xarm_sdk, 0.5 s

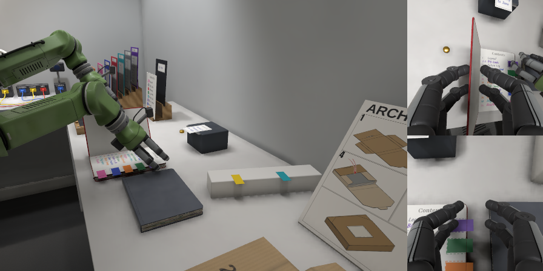R 557 -151 46, 62 -17 -77, -27 -96 0, 33, tips 18 -25 146, 18 25 147, -18 24 147, -18 -38 149. L 544 74 137, 40 -36 -85, -24 -93 28, 15, tips 18 15 147, 18 -15 146, -18 -15 146, -18 15 146. Base. Camera 170 -739 379, 65 67 -35, 72 -69 2
right.set_servo_cartesian([556.6, -151.0, 45.6, -179.8, -40.0, -15.8])
right.set_gripper_position(225)
right.move_thumb(18.4, -24.7, 146.4)
right.move_index(18.4, 24.6, 146.8)
right.move_middle(-18.4, 24.3, 146.9)
right.move_ring(-18.4, -38.2, 149.2)
left.set_servo_cartesian([544.4, 74.4, 136.6, 161.9, -27.2, -6.2])
left.set_gripper_position(98)
left.move_thumb(18.4, 15.2, 146.8)
left.move_index(18.4, -15.3, 146.4)
left.move_middle(-18.4, -14.6, 146.2)
left.move_ring(-18.4, 14.8, 146.3)
base.move(0.0, 0.0, 0.0)

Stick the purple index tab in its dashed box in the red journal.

right.set_servo_cartesian([560.9, -134.6, 38.2, -179.9, -40.1, -15.8])
right.set_gripper_position(229)
right.move_thumb(18.4, -25.3, 147.1)
right.move_index(18.4, 25.5, 146.9)
right.move_middle(-18.4, 24.9, 147.1)
right.move_ring(-18.4, -24.8, 146.4)
left.set_servo_cartesian([544.1, 74.4, 136.8, 161.9, -27.2, -6.2])
left.set_gripper_position(96)
left.move_thumb(18.4, 15.4, 146.8)
left.move_index(18.4, -14.8, 146.3)
left.move_middle(-18.4, -14.7, 146.4)
left.move_ring(-18.4, 14.9, 146.3)
base.move(-0.1, -0.1, 0.0)
